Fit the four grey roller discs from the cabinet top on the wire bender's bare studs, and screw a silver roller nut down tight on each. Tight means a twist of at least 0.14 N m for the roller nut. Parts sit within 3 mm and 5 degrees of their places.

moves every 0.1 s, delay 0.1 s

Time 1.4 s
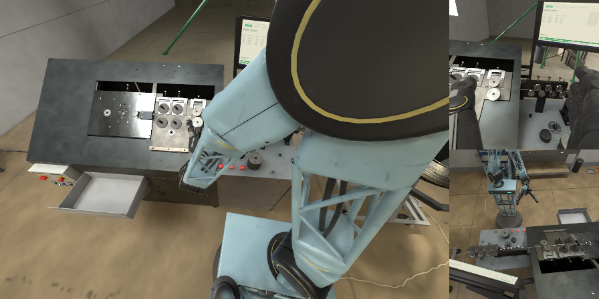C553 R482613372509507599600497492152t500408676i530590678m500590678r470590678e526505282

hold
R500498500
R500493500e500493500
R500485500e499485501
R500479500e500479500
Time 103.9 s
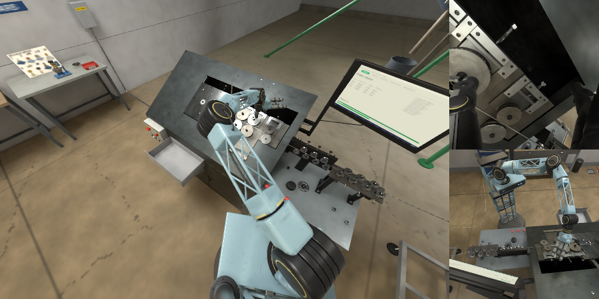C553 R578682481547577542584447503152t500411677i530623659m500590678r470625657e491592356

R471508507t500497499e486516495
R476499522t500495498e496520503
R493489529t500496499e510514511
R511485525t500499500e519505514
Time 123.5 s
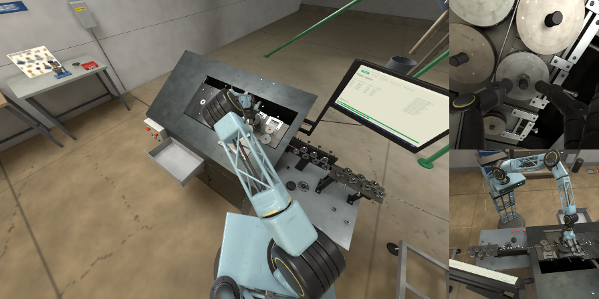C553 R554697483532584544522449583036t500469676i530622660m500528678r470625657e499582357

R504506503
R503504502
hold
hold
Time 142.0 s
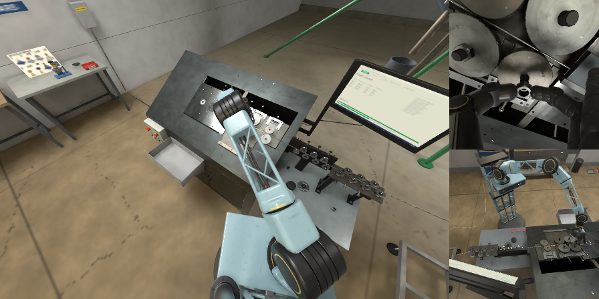C553 R533697499536579550408520534019t500478657i530608670m500519659r470595676e507586363

R501501501515541520500
R501501501515541520500
R501501501515542519500
R501501501515542519500
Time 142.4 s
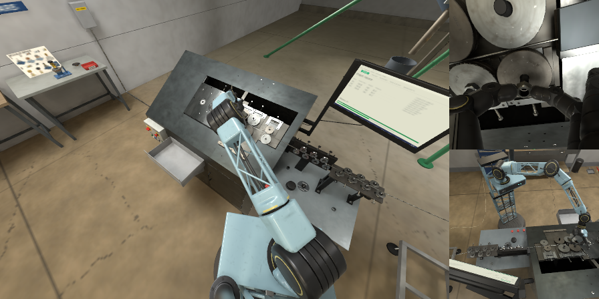C553 R533697499541580543446484582019t500478657i530608670m500519659r470595676e501595363

R500500500511530514500
R499498499505513507500
R499497498501503502500
hold
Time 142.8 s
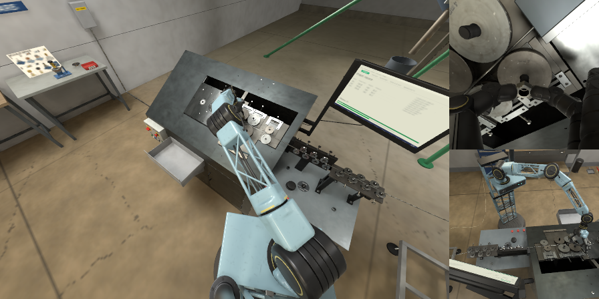C553 R533697499542582538482467592019t500478657i530608670m500520660r470595676e501600364

Rt500506497m500490496
R500498499
hold
Rt500502502i500501499m500493500r500502499
Rt500486515i500505496m500511513r500510495
Rt500458523i500506496m500542520r500520489
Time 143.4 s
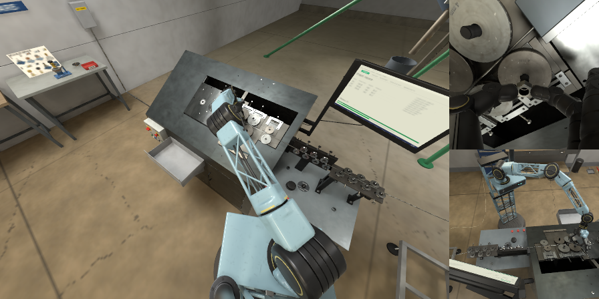C553 R533697498542582538481467592018t500479657i530608671m500520662r470595676e501599364

Rt500440517i500516488m500561515r500520488
Rt500447506i500514490m500555503r500519487
Rt500465497i500508494r500512490
Rt500482496i500505495m500514497
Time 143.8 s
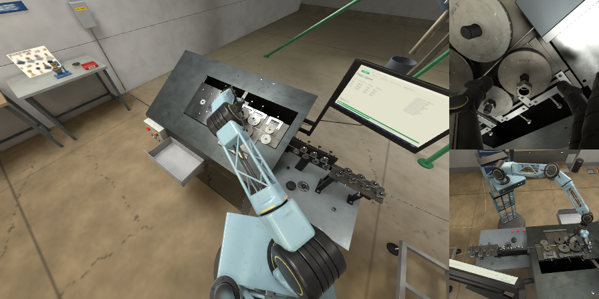C553 R533697498542582538481467592127t500426680i530619662m500577681r470617663e501599364

Rt500491497i500505496r500503497
hold
R498493505503498502500t500497499
R495483513508495505500t500499500
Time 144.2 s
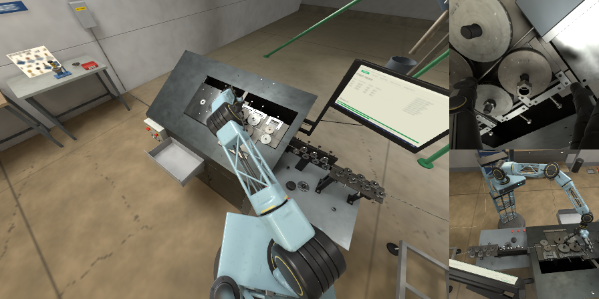C553 R533696498542582538481467592152t500408676i530624658m500591678r470624657e501599364

R493477518512492508500
R493476519513491509500t500501500
R493481517509493506500
R492491514504497503500
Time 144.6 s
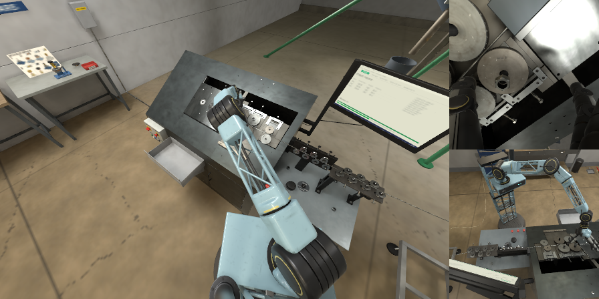C553 R530688506529579554477451584152t500407676i530625657m500591678r470624657e503589362

R493498509
Re497505500
hold
hold
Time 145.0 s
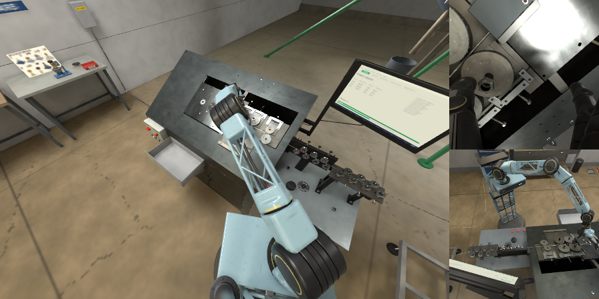C553 R527686510526578557476448582152t500408676i530625657m500591678r470624657e504589363

R498500502
R488500512
R481497521500500499500
R489492527
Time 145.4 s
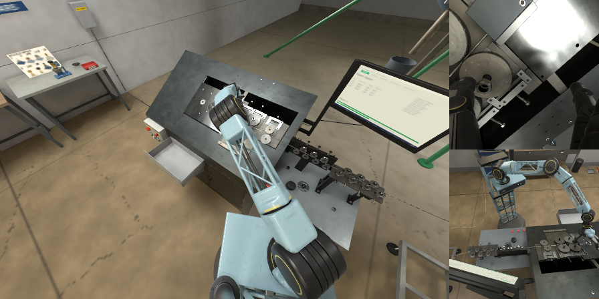C553 R525685512526578557476448582152t500406675i530625657m500591678r470624657e504592364

R505486528t500504502
R524485516
R534488500t500503502
R528498482
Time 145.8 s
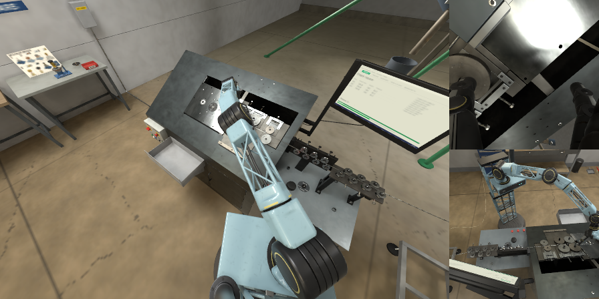C553 R525681521527578557477448582152t500409676i530625657m500591678r470624657e512602369

R513508472
R493514474t500499499
R478516483t500497498
R470511500t500497498
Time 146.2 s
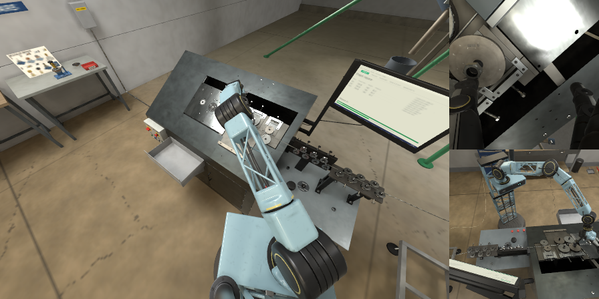C553 R532683513526577558475448581152t500410677i530625657m500591678r470624657e508590365

R471502517
R486493526
R505486527t500504502
R525485515t500504502
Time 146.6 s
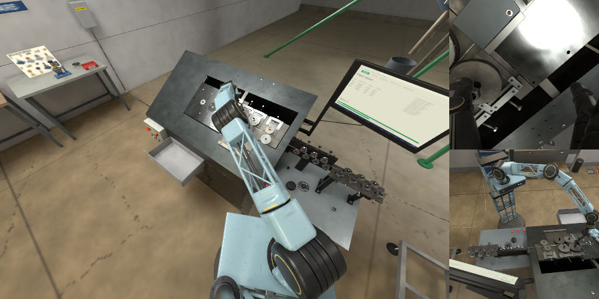C553 R522684517527578557475448582152t500404674i530625657m500591678r470624657e508599366

R534489500
R528498483t500499500
R514507473
R494514473t500497499
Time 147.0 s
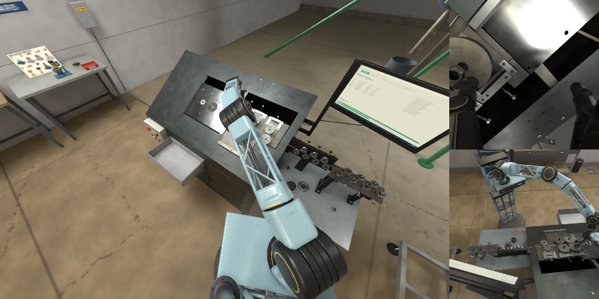C553 R531680519526578557476448582152t500411677i530625657m500591678r470624657e512595368

R478516483t500497499
R470512500e483519498
R472502517
R487493526t500503501
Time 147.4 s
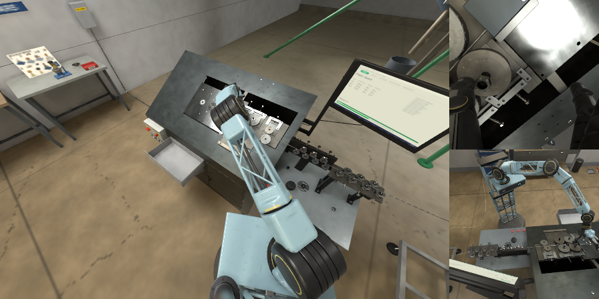C553 R526686512526578557475448582152t500404675i530625657m500591678r470624657e504593364

R506486528t500505502
R524485516t500505502
R534488500t500504501
R529497483
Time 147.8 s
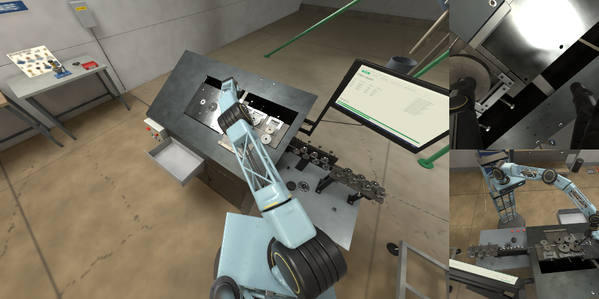C553 R525682521527578557477448582152t500409677i530625657m500591678r470624657e512602369

R514507473t500497499
R493514474t500497499
R477516483t500496499
R470511500t500497499
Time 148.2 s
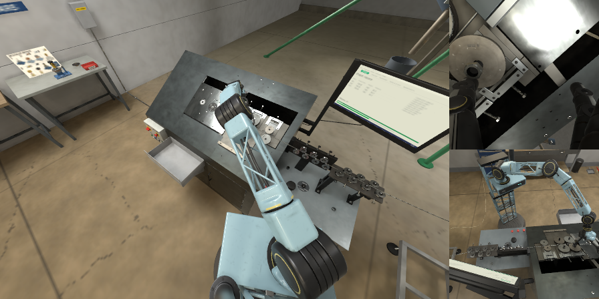C553 R532683513526577558475448581152t500409677i530625657m500591678r470624657e508590365

R472502517
R487493527
R505486528t500504502
R524485516t500505502
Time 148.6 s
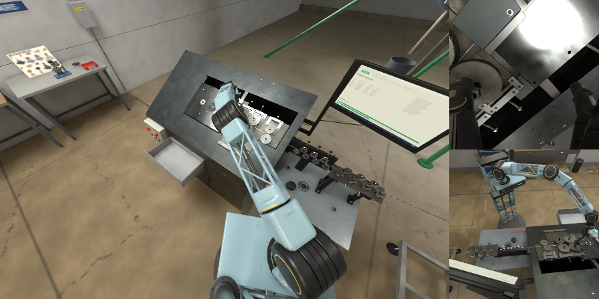C553 R522685517527578557475448582152t500403674i530625657m500591678r470624657e508600367

R534488500
R529497483
R514507472
R493514474t500497499
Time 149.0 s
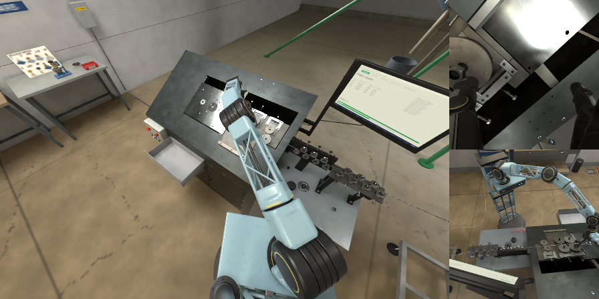C553 R532681519526578557476448582152t500410677i530625657m500591678r470624657e512596368

R477516483e475501490
R471511501t500498499
R473502518
R488492527t500503501
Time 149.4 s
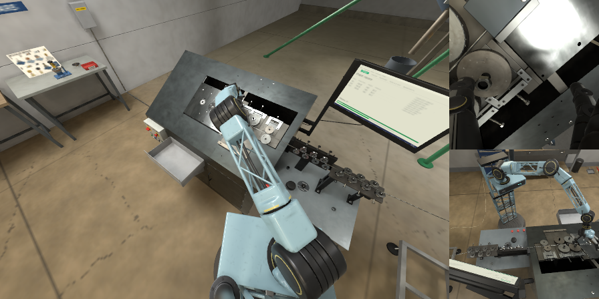C553 R526686512526578557475448582152t500404675i530625657m500591678r470624657e504593364

R507486527t500504502
R523485516t500505503
R535487501t500505503
R533497484
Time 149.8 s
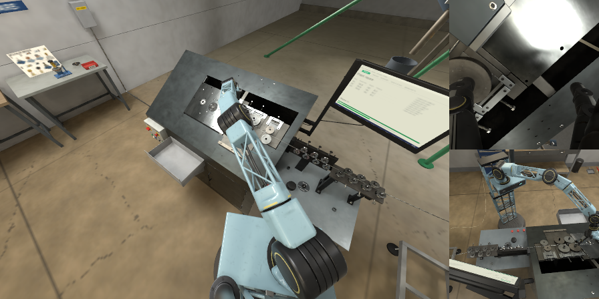C553 R525682521526578557478448582152t500408676i530625657m500591678r470624657e512603369

R520506474t500498499
R505507480t500496498
R499502492
hold
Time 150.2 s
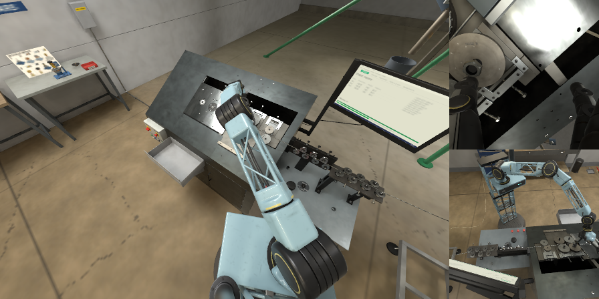C553 R534682515526577558475447581152t500409677i530625657m500591678r470624657e510591366

Rt500499499
R498501499
R488507494
R478513491
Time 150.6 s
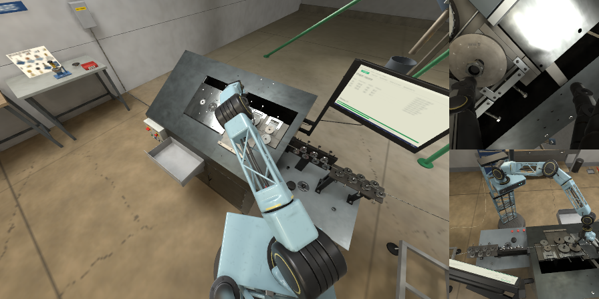C553 R533683514526578557475448582152t500408676i530625657m500591678r470624657e509591365

R472510502
R473502517
R488492527t500503502
R507485528t500504502
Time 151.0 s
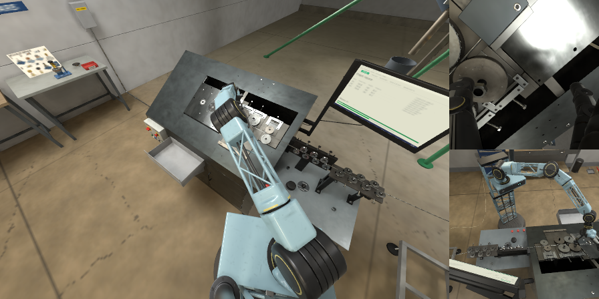C553 R523686515527578557475448582152t500404674i530625657m500591678r470624657e506597366

R523484515t500503502
R533489500t500502501
R528497483
R514508473t500497499
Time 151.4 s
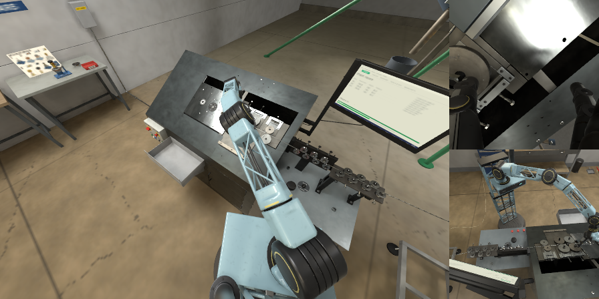C553 R529681522527578557476448582152t500411678i530625657m500591678r470624657e514601369

R493513474t500497499e475482486
R478516482t500495498
R470510501t500497498
R472502518t500499499
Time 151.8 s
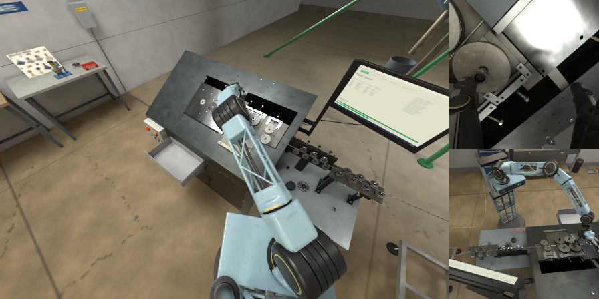C553 R529686512526577558475448582152t500406676i530625657m500591678r470624657e505592364

R487493527t500502501
R506486527t500504502
R524484515t500505502
R534488500t500503501
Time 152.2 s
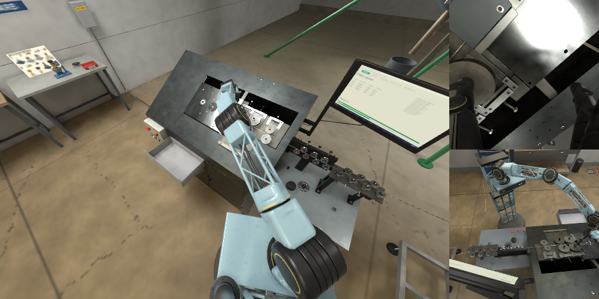C553 R523684521527578557476448582152t500405675i530625657m500591678r470624657e511604369

R529497484
R514507473t500497498
R493514474t500496498
R478515483
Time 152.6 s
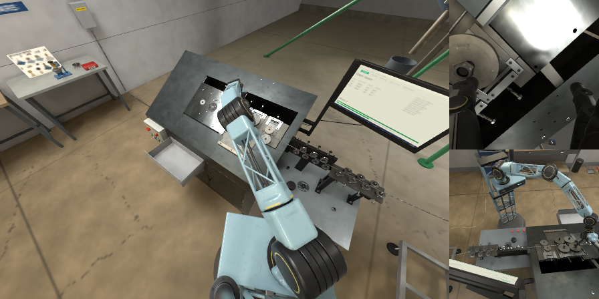C553 R533683516526577558475448582152t500410677i530625657m500591678r470624657e510594367

R471510501t500497499
R472502517
R486493526
R505485528t500504502
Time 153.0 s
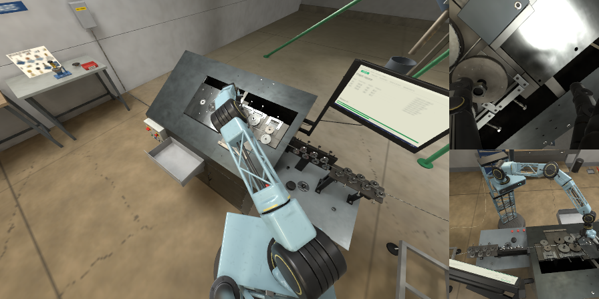C553 R523687515526578557475448582152t500403674i530625657m500591678r470624657e506598366

R524485516t500504502
R534489500
R529497483
R514506473t500497499e481469486
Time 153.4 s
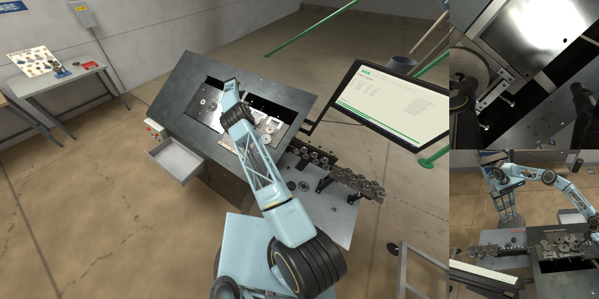C553 R530682522527578557476448582152t500411677i530625657m500591678r470624657e514601369

R494514474t500495498
R477516483t500494497
R470511501t500495498
R472502517t500498499
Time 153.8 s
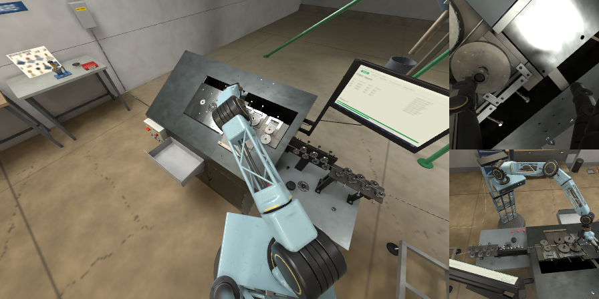C553 R530687513526577558474448581152t500407676i530625657m500591678r470624657e505593365

R487493526t500501501
R505485527t500504502
R524485515t500504502
R534488501t500504502
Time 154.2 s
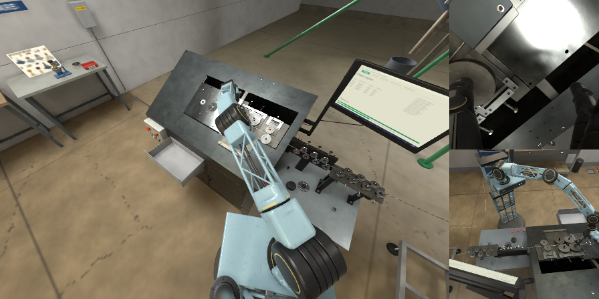C553 R523685521527578557476448582152t500404674i530625657m500591678r470624657e511605369

R530498484
R515507473t500497498
R494514473t500494497
R477515482
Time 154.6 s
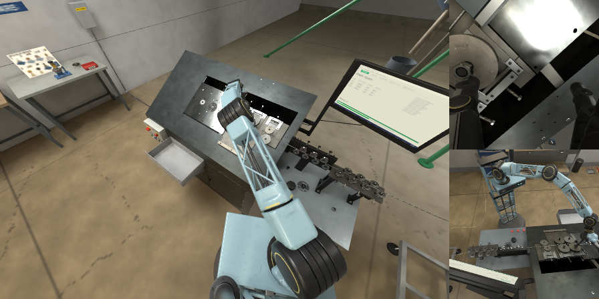C553 R533684517526577558475448582152t500412678i530625657m500591678r470624657e510595367

R470511501t500496498
R471502517t500499499
R487493527t500502501
R507486527t500502501
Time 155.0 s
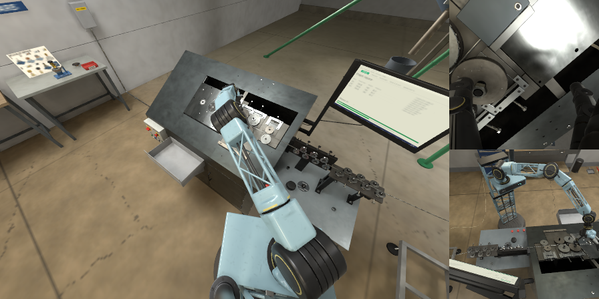C553 R523688516526578557475448582152t500404674i530625657m500591678r470624657e506599366

R524485515t500502501
R533487502t500502501
R524493496
R509498497
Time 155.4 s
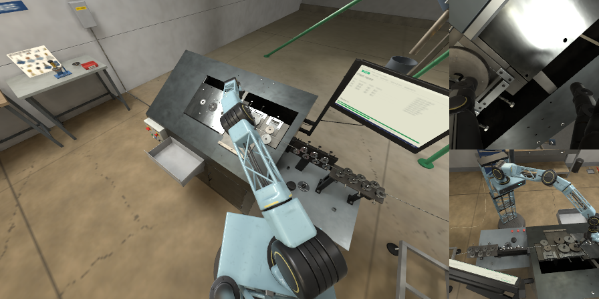C553 R530682522527578557476448582152t500410677i530625657m500591678r470624657e514603370

hold
hold
R505503486e486486492
R507509474
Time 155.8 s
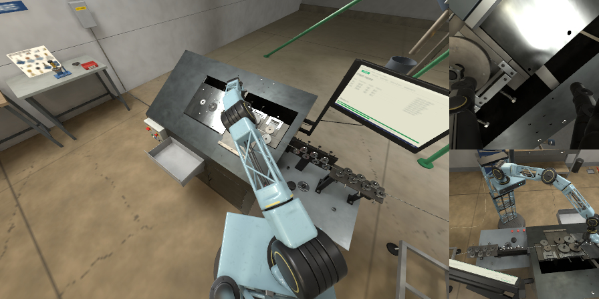C553 R532682522526578557475448582152t500408676i530625657m500591678r470624657e515601370

R493513474
R478516483t500498499
R471511502t500499500
R473502518
